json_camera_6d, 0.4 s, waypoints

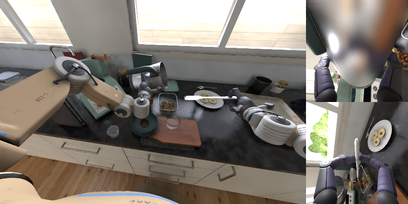R 381 -26 514, 8 -46 88, 23 87 43, 2, tips 0 -9 127, 0 10 132. L -31 -128 603, 7 -65 76, 32 73 60, 126, tips 0 79 143, 0 -71 147. Base. Head 14 43. Camera 558, 0 -73 -69
{"right": {"position": [0.381, -0.026, 0.514], "rotation": [0.969, -0.169, -0.178, 0.231, 0.871, 0.434], "gripper": 0.002, "thumb": [0.000, -0.009, 0.127], "index": [0.000, 0.010, 0.132]}, "left": {"position": [-0.031, -0.128, 0.603], "rotation": [0.943, -0.203, -0.262, 0.324, 0.734, 0.597], "gripper": 0.126, "thumb": [0.000, 0.079, 0.143], "index": [0.000, -0.071, 0.147]}, "base": [0.000, 0.000, 0.000], "head": [0.250, 0.752]}

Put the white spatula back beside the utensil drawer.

{"right": {"position": [0.410, 0.065, 0.506], "rotation": [0.988, 0.154, 0.014, -0.152, 0.949, 0.277], "gripper": 0.000, "thumb": [0.000, 0.003, 0.119], "index": [0.000, -0.013, 0.115]}, "left": {"position": [-0.062, -0.155, 0.590], "rotation": [0.815, -0.431, -0.386, 0.578, 0.632, 0.516], "gripper": 0.120, "thumb": [0.000, 0.040, 0.151], "index": [0.000, -0.021, 0.150]}, "base": [0.000, 0.000, 0.000], "head": [0.247, 0.751]}
